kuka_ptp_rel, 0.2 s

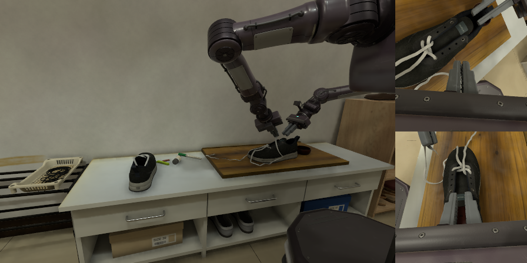R joints 56 35 -79 77 -50 19 -150, 492 -4 556, -8 76 -64, 99 11 0, 11. L joints 73 65 -110 113 -20 4 -82, 428 111 574, 22 -68 -70, -56 -68 48, 2. Torso joints 472. Base. Camera -331 704 808, 94 -25 -25, -25 -97 2

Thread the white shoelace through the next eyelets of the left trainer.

R: PTP_REL {A1 0.10, A2 0.01, A3 -0.08, A4 0.09, A5 -0.06, A6 -0.13, A7 -0.06}
R: GRIP(8.4)
L: PTP_REL {A1 -3.51, A2 -1.23, A3 0.30, A4 -0.70, A5 3.08, A6 -4.71, A7 6.40}
L: GRIP(3.1)
